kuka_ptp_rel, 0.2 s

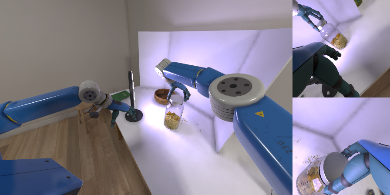R joints 107 12 -99 38 -91 104 -63, 683 -28 1001, 0 0 -100, 23 -97 0, 91, tips 16 -6 125, 20 102 125, 5 97 124. L joints 30 88 -20 129 96 -59 -1, 454 231 962, 0 0 -100, -65 76 0, 96, tips 15 12 123, 21 -106 124, 4 -106 125. Torso joints 533. Base. Camera 138 27 1344, 81 22 -55, 26 -97 0

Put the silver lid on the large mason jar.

R: PTP_REL {A1 0.22, A2 0.39, A3 0.09, A4 0.98, A5 0.09, A6 0.14, A7 0.61}
R: GRIP(96.0)
R: SET_thumb({thumb_x -0.7, thumb_y -19.7, thumb_z -11.5})
R: SET_index({index_x 0.5, index_y 10.8, index_z -7.9})
R: SET_middle({middle_x -0.7, middle_y 17.8, middle_z -8.5})
L: PTP_REL {A1 -0.49, A2 0.47, A3 0.40, A4 0.26, A5 0.27, A6 0.37, A7 -0.10}
